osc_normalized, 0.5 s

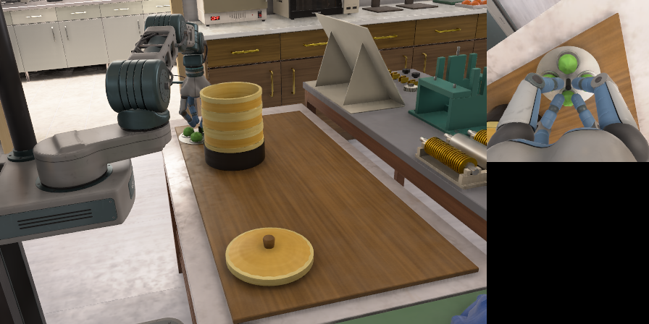R 406 540 779, 0 0 -100, 95 30 0, 26, tips 0 -23 157, 23 0 158, 0 23 158, -23 0 157. Base. Camera 215 -960 1306, 20 89 -42, 97 -24 -5

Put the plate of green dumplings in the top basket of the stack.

[-0.001, 0.006, -0.146, 0.000, 0.000, 0.000, 0.67, 0.000, 0.000, 0.000, 0.000, 0.000, 0.000, 0.000, 0.000, 0.000, 0.000, 0.000, 0.000, 0.000, 0.000, 0.000]
